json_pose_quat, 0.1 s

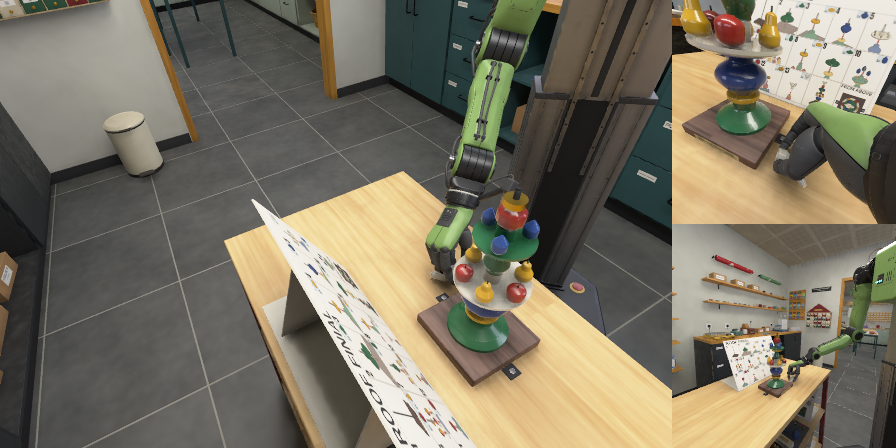R 449 -255 797, 28 29 -91, 80 -60 5, 7, tips 14 30 124, 16 59 125, 7 44 69, -10 40 61. Camera 975 -286 1403, -68 -28 -67, -31 95 -8
{"arm": {"position": [0.449, -0.255, 0.797], "rotation": [0.069, -0.872, -0.443, -0.196], "gripper": 0.007, "thumb": [0.014, 0.030, 0.124], "index": [0.016, 0.059, 0.125], "middle": [0.007, 0.044, 0.069], "ring": [-0.010, 0.040, 0.061]}}

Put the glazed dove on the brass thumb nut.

{"arm": {"position": [0.449, -0.255, 0.815], "rotation": [0.070, -0.872, -0.443, -0.196], "gripper": 0.000, "thumb": [0.018, 0.057, 0.114], "index": [0.021, 0.033, 0.113], "middle": [0.007, 0.044, 0.067], "ring": [-0.010, 0.040, 0.059]}}
